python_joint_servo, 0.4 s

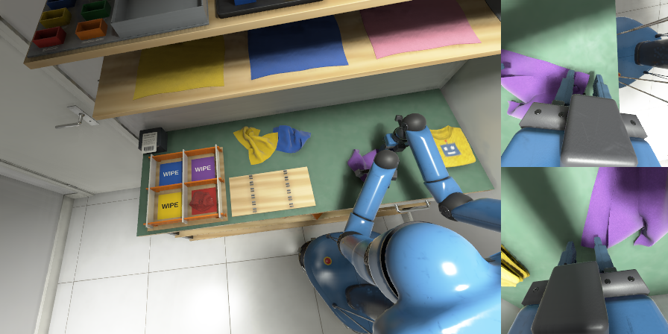R joints -12 17 92 0 -109 -164, 522 -119 39, 0 0 -100, 6 100 0, 37. L joints -32 4 108 17 -108 -72, 374 -42 45, -10 -27 -96, -94 35 0, 38. Torso joints 647. Base. Camera 112 444 1044, 39 6 -92, -11 -99 -11
right.servo_j([-0.214, 0.293, 1.610, 0.004, -1.906, -2.869])
right.gripper.move(0.037)
left.servo_j([-0.559, 0.078, 1.886, 0.304, -1.889, -1.261])
left.gripper.move(0.038)
torso.move(0.647)
base.move(0.000, 0.000, 0.000)

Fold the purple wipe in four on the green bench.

right.servo_j([-0.216, 0.293, 1.568, 0.004, -1.864, -2.867])
left.servo_j([-0.565, 0.075, 1.842, 0.299, -1.842, -1.270])
